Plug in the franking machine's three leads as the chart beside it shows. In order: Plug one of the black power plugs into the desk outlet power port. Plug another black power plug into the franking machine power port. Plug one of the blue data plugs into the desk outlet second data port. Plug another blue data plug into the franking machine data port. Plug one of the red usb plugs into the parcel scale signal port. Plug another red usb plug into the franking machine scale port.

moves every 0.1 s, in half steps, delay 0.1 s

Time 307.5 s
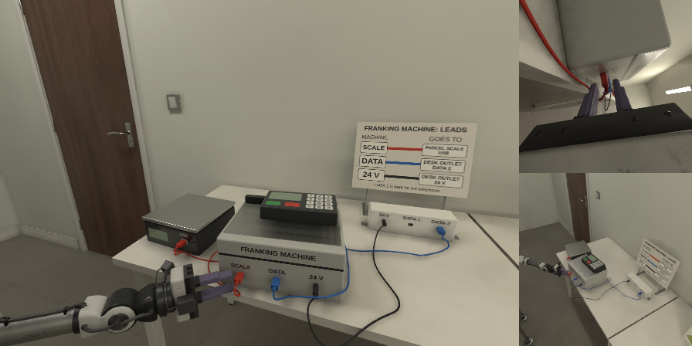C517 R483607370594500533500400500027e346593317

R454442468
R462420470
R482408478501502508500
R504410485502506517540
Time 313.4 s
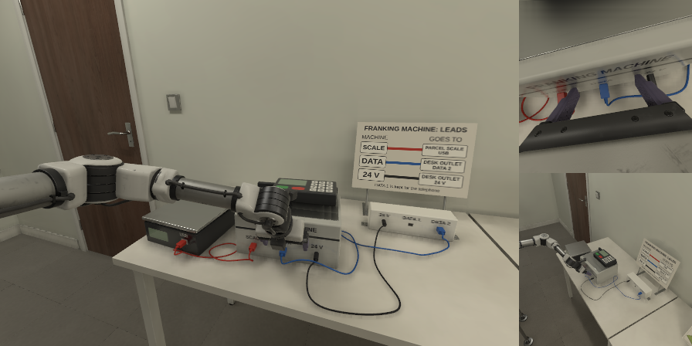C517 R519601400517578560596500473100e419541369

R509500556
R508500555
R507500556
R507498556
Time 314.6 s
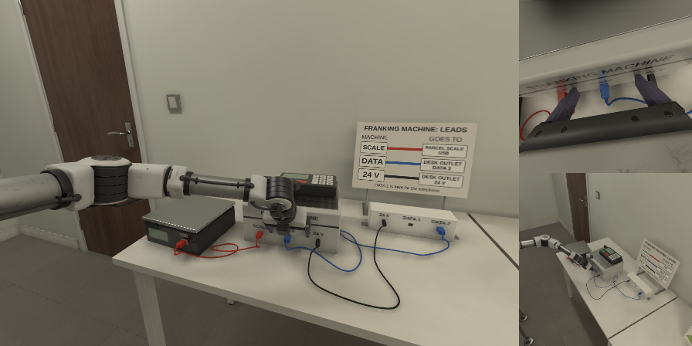C517 R523601416517578560596500473100e424541368

hold
hold
R497500520
R496498512506498499510e499490502
R491492493503498500500
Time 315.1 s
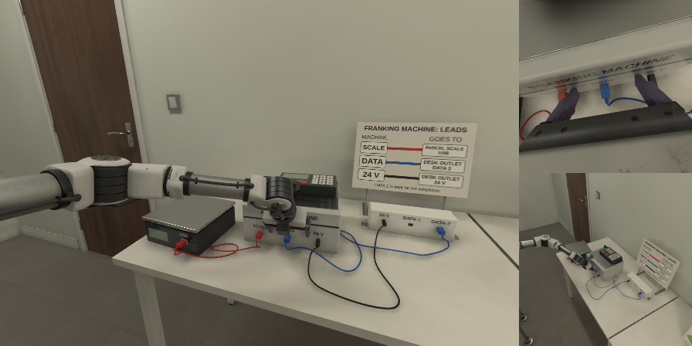C517 R523600416517578560596500473100e424541368

R486480469500498500500
R483460444493498502500
R480434431486498504500
R480420423481500505500e481454508
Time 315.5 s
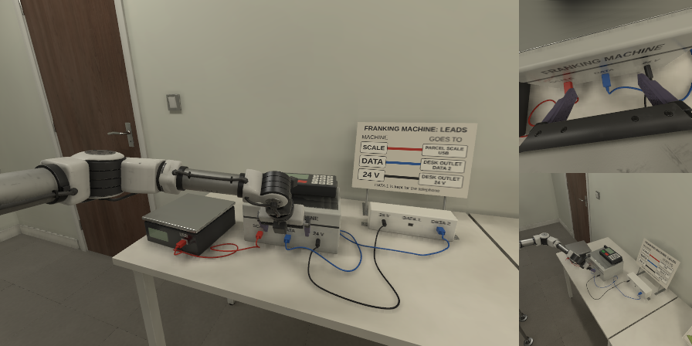C517 R520595408516580558596500474110e421538369

R478414421479500507500e482450506
R478412421479500507500e491454505
R480416425479500507500
R485434442483500505500
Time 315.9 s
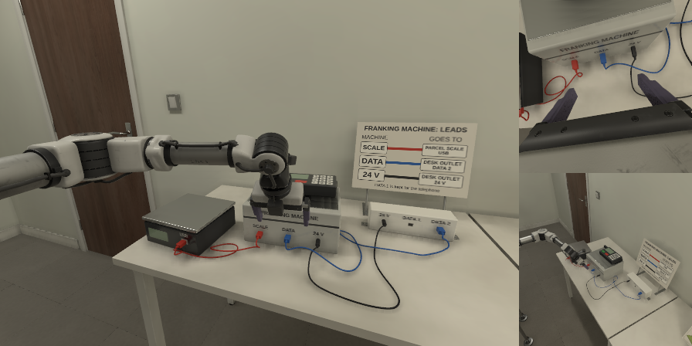C517 R515577392513587547596500473110e418529371

R490458461489500504500
R494480482
R498492493
hold
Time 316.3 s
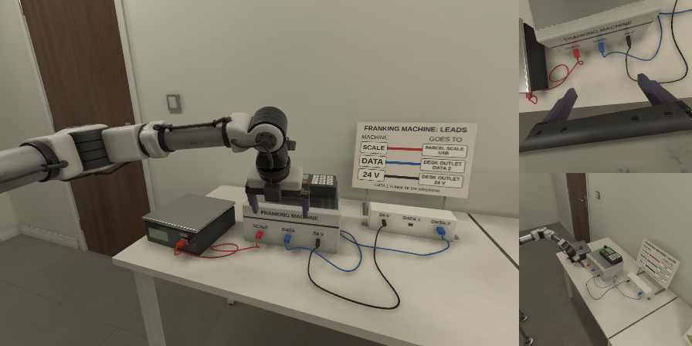C517 R513569385511590541596500473110e417525371

hold
hold
hold
hold
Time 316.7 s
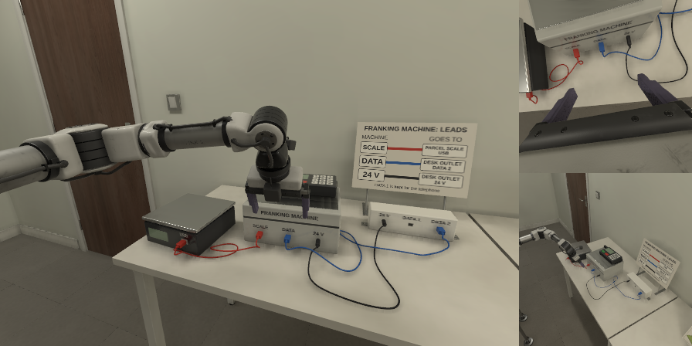C517 R514569385511591541596500473110e417525371

hold
hold
hold
hold
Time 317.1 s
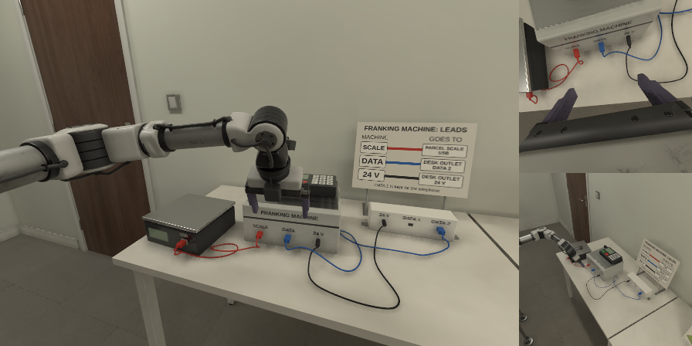C517 R514569385511591541596500473110e417525371

done
